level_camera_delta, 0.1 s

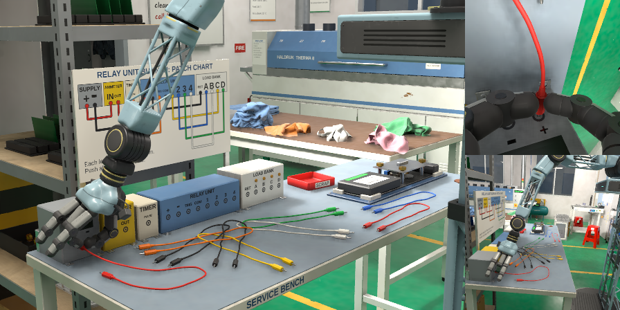R -373 522 1412, -44 90 -4, -64 -35 -69, 4, tips 0 -16 158, 30 97 176, 0 11 162, -30 94 177. Base. Camera 571, 0 21 98, 100 1 0

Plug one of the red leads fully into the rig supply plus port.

R505500494500500500496t500511493i500500500m500481488r500500500 B500500500
